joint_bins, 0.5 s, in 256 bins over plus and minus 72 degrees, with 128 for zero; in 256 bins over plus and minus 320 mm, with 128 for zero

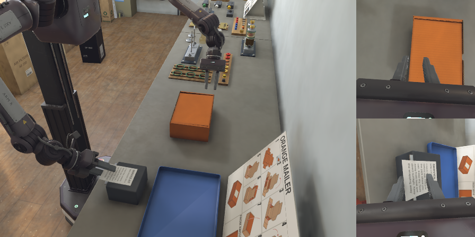R joints 68 95 -140 96 26 20 -4, 335 -458 89, 66 36 -66, 71 -2 70, 42. L joints 84 14 -115 48 -38 37 50, 644 23 181, 2 -57 -82, -100 0 -3, 28. Torso joints 945. Base. Camera 688 -1071 851, -13 77 -62, 98 18 1

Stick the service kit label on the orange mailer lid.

121 132 139 131 123 129 127 4 128 127 128 127 128 129 128 66 128 128 128 128
